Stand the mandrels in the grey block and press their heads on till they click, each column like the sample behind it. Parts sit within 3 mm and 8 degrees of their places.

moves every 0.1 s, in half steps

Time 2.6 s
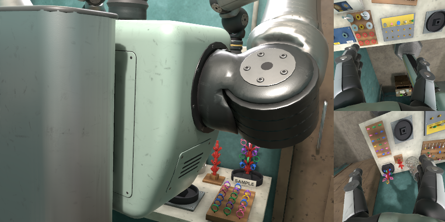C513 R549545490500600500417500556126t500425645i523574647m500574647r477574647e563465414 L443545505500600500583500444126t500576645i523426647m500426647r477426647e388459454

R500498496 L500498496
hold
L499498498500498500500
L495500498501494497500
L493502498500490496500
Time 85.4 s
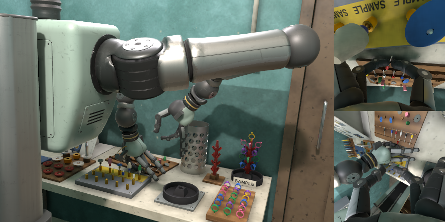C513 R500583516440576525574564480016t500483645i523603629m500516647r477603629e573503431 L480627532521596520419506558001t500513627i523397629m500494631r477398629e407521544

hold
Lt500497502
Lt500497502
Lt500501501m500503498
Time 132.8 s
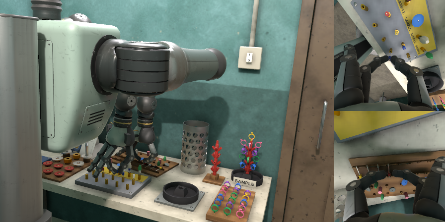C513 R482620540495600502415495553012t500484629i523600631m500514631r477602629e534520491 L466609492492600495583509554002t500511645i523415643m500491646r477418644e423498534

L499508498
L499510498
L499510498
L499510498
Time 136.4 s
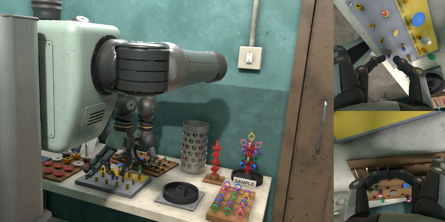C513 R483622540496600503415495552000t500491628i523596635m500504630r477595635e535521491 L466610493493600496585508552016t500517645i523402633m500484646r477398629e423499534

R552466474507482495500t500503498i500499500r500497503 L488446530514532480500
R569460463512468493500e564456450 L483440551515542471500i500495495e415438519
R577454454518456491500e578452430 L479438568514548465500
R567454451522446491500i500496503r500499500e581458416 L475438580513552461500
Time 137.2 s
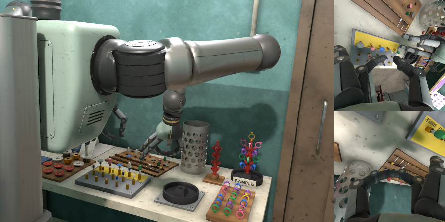C513 R505606524491595530401496485000t500491628i523591638m500504630r477592637e564509459 L460586522544590497589456485016t500517645i523402633m500484646r477397629e363490543

R491478478527440505500 L496480562495548464500
R481480484527438509500 L505494541495540470500
R468482489525438514500e525522435 L512506519494528479500
R451484495523438517500e514518463 L518516502496514489500
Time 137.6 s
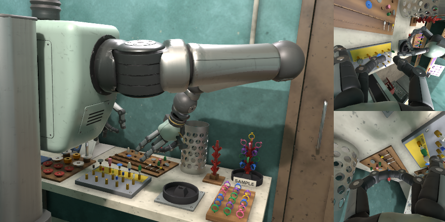C513 R500602521469586539419498441000t500491628i523591638m500504630r477591638e572513441 L461584531559578478569437464016t500517645i523402633m500484646r477397629e348501541

R437484503522440519500e502512495 L519518493
R417484512519442521500 L511512494
R399484521516446520500
R404488524512460515500
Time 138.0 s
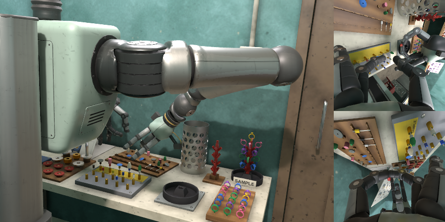C513 R482598524441575531452499412000t500491628i523591638m500504630r477591638e570516447 L464587530560577477568436463016t500517645i523402633m500484646r477397629e350503542

R424492520506474511500 L497498499
R457494510502488506500
hold
hold
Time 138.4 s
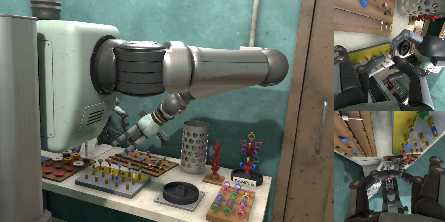C513 R472597527434571526463499407000t500491628i523591638m500504630r477591638e567517455 L464587531560577477568436464016t500517645i523402633m500484646r477397629e350503542

hold
hold
Rt500504497m500498500
L501504497
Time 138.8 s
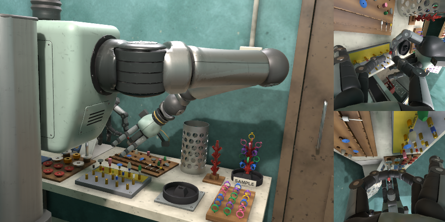C513 R472597527434571526463499407000t500491628i523591638m500504630r477591638e567517455 L464587531560577477568436464016t500517645i523402633m500484646r477397629e350503542

R499498498 L509512495500502500500
L514518492e525504510
L518520491
L516518492
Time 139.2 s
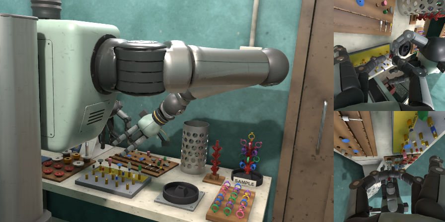C513 R472597527434571526463499407000t500491628i523591638m500504630r477591638e567517455 L467591529560577476567436463016t500517645i523402633m500484646r477397629e354504544

L510512492
L505504496
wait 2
Lt500499500m500501500
Lt500495500m500504500
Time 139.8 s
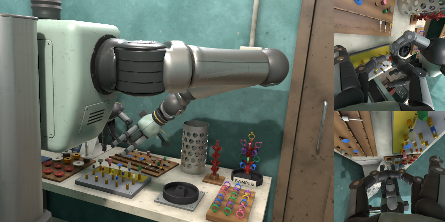C513 R472597526434571526463499407000t500491628i523591638m500504630r477591638e567517455 L468592529560577476567436463015t500517645i523402633m500484646r477397629e356505545

hold
Lt500495500m500505500
Lt500499500m500505500
Lm500505500
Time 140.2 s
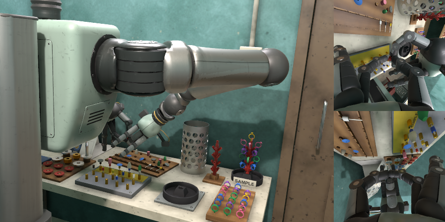C513 R472597527434571526463499407000t500491629i523591638m500504630r477591638e567517455 L468592529560577476567436463006t500514645i523402633m500490647r477397629e356505545

Lt500501500m500505500
Lt500499500m500501500
Lt500495498i500496496m500505498r500501501
Lt500492497i500499499m500508496r500506505
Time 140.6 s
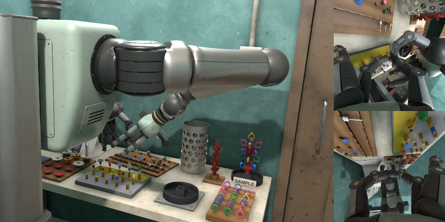C513 R472597527434571526463499407000t500491629i523591638m500504630r477591638e567517455 L468592529560577476567436463004t500514645i523402633m500492647r477398629e356505545

Lt500494498i500502501m500506497
Lt500494498i500503502m500507497r500506505
Lt500494498i500502502r500506505
Lr500506505
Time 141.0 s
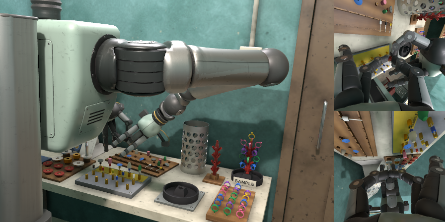C513 R472597527434571526463499407000t500491629i523591638m500504630r477591638e567517455 L468592529560577476567436463003t500513645i523408638m500492646r477405635e356505545

Li500499499r500507505
Rt500503498 Lt500493498i500501500m500508497r500504503
Rt500501499m500499500 Li500502501
Rt500499500m500501500 Li500505503r500502501
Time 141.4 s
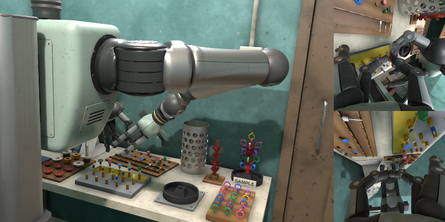C513 R472597527434571526463499407000t500491629i523591638m500504631r477591638e567517455 L468592529560577476567436463003t500513645i523409638m500492647r477409639e356505545

Lt500493497i500507504m500509496r500501500
Rt500499500m500502500 Li500507504r500501500
Rt500498500m500502500 Li500506503r500504502
Rt500497500m500503500 Li500506503m500510495r500507504
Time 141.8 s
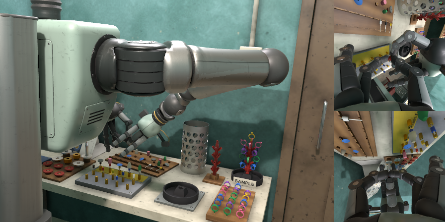C513 R472597526434571526463499407000t500489629i523591638m500506631r477591638e567517455 L468592529560577476567436463003t500512645i523417643m500492646r477413641e356505545

Rt500492500i500503498m500508500r500503498 Lr500507504
Ri500507495m500508500r500507495 Li500505502r500506503
Rt500495500i500509493r500508495 Lt500493497
Rt500499500i500508494r500507495 Lm500511495r500503501
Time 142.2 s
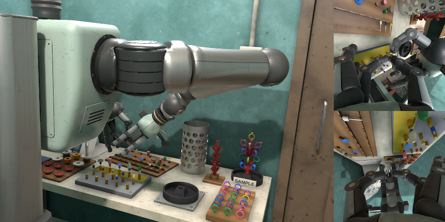C513 R472597526434571526463499407013t500483629i523598633m500513631r477598633e567517455 L468592529560577476567436463003t500512645i523422645m500492646r477420644e356505545

Rt500501500i500505495r500506496 Lr500503501
R501498497t500502500i500503497 L497496499
R512494491499502498500i500502498 L488482507500498500500t500492497m500512495
R525490486499506496500r500501499 L474466516501494502500
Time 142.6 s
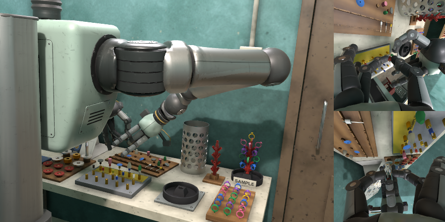C513 R474596526435571526462499408012t500484629i523599632m500514631r477602630e567517454 L466590530560577477568436464002t500512645i523423645m500492646r477422645e355504544

R527492487497520493500 L466450528504486509500
R523500493492536486500i500504496 L462442536506478517500m500513494
R521506499487548482500e491478516 L463450527507470523500
R521512505482558481500 L461462510507462529500e514438486
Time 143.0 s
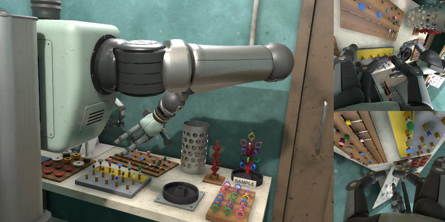C513 R480597525453580537436498423012t500484629i523600632m500514631r477602629e568514451 L458579537552585491582448476002t500512645i523423645m500492646r477422645e349495540

R523516509480562480500 L460480485505456535500e541434491
R521520509477560483500 L462496463502450538500e567436496
R519522512475562486500 L466514444499446541500
R520522514474562488500 L471530430495446543500
